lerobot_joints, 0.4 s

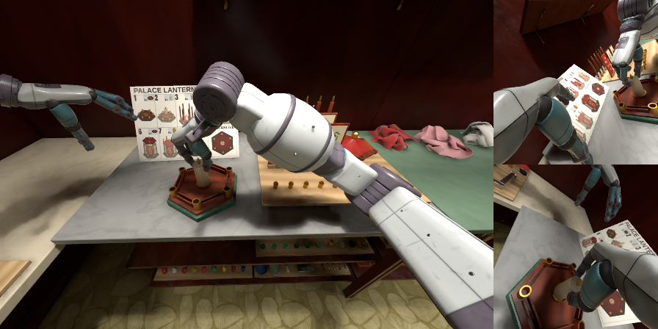R joints 104 19 -57 115 57 -90 17, 662 133 120, 12 -8 -99, 50 87 -1, 19, tips 22 31 153, 23 85 154, 9 56 79. L joints 111 82 -61 106 115 -50 -27, 725 395 206, 25 -24 -94, -66 66 -35, 119, tips 22 14 152, 30 -130 154, 6 -130 154. Torso joints 272. Base. Head -1 39. Camera 266 -2 433, 78 -2 -63, -2 -100 0
{"right_j1.pos": 104.0, "right_j2.pos": 18.9, "right_j3.pos": -56.7, "right_j4.pos": 114.6, "right_j5.pos": 57.4, "right_j6.pos": -89.9, "right_j7.pos": 17.2, "right_grip.pos": 16, "right_thumb_x.pos": 21.5, "right_thumb_y.pos": 31.4, "right_thumb_z.pos": 152.7, "right_index_x.pos": 22.5, "right_index_y.pos": 85.2, "right_index_z.pos": 154.3, "right_middle_x.pos": 8.6, "right_middle_y.pos": 55.7, "right_middle_z.pos": 78.6, "left_j1.pos": 111.1, "left_j2.pos": 82.0, "left_j3.pos": -61.3, "left_j4.pos": 106.1, "left_j5.pos": 114.7, "left_j6.pos": -50.0, "left_j7.pos": -27.5, "left_grip.pos": 100, "left_thumb_x.pos": 21.5, "left_thumb_y.pos": 13.5, "left_thumb_z.pos": 151.9, "left_index_x.pos": 29.9, "left_index_y.pos": -129.7, "left_index_z.pos": 153.6, "left_middle_x.pos": 5.8, "left_middle_y.pos": -130.2, "left_middle_z.pos": 154.5, "t1.pos": 272.5, "forward.pos": 0.0, "left.pos": 0.0, "turn_left.pos": 0.0, "pan.pos": -1.4, "tilt.pos": 38.7}

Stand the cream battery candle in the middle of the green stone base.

{"right_j1.pos": 103.6, "right_j2.pos": 19.0, "right_j3.pos": -56.8, "right_j4.pos": 114.7, "right_j5.pos": 57.2, "right_j6.pos": -89.7, "right_j7.pos": 17.2, "right_grip.pos": 3, "right_thumb_x.pos": 22.4, "right_thumb_y.pos": 47.9, "right_thumb_z.pos": 148.8, "right_index_x.pos": 24.5, "right_index_y.pos": 69.2, "right_index_z.pos": 150.4, "right_middle_x.pos": 8.6, "right_middle_y.pos": 55.7, "right_middle_z.pos": 78.5, "left_j1.pos": 111.1, "left_j2.pos": 82.0, "left_j3.pos": -61.3, "left_j4.pos": 106.1, "left_j5.pos": 114.7, "left_j6.pos": -50.0, "left_j7.pos": -27.5, "left_grip.pos": 100, "left_thumb_x.pos": 21.5, "left_thumb_y.pos": 13.5, "left_thumb_z.pos": 151.9, "left_index_x.pos": 29.9, "left_index_y.pos": -129.7, "left_index_z.pos": 153.6, "left_middle_x.pos": 5.8, "left_middle_y.pos": -130.2, "left_middle_z.pos": 154.5, "t1.pos": 272.5, "forward.pos": 0.0, "left.pos": 0.0, "turn_left.pos": 0.0, "pan.pos": -1.4, "tilt.pos": 38.7}
